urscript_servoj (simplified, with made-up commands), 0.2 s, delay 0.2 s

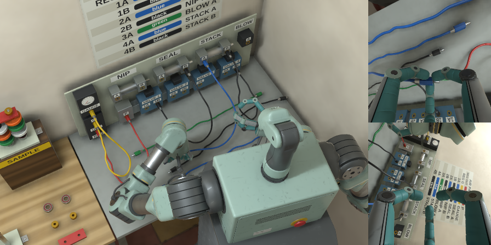R joints -9 28 -22 136 53 -30 -1, 397 -48 292, 68 74 0, 14 -13 98, 29, tips 0 -23 132, 20 11 133, -20 11 133. L joints 22 30 -42 120 84 -133 36, 388 165 89, 13 -6 -99, -41 91 -11, 12, tips 0 13 130, 12 -2 130, -14 -7 133. Torso joints 509. Base. Camera -439 353 1761, 49 -13 -86, -26 -96 -1
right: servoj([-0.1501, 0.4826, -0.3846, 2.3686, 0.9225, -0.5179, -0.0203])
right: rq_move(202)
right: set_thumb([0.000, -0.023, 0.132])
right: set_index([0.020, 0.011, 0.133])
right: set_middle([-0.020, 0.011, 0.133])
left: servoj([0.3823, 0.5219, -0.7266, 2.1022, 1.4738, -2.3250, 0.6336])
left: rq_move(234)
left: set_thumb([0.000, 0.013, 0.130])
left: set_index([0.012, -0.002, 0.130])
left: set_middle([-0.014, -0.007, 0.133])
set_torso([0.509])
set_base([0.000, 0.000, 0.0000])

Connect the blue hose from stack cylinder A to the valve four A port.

right: servoj([-0.1368, 0.4898, -0.3985, 2.3663, 0.9285, -0.5183, -0.0274])
right: set_index([0.020, 0.012, 0.133])
left: servoj([0.5209, 0.4410, -0.7361, 2.1267, 1.5023, -2.3113, 0.3591])
left: rq_move(255)
left: set_thumb([0.000, 0.007, 0.127])
left: set_index([0.001, -0.001, 0.123])
left: set_middle([0.000, 0.000, 0.123])
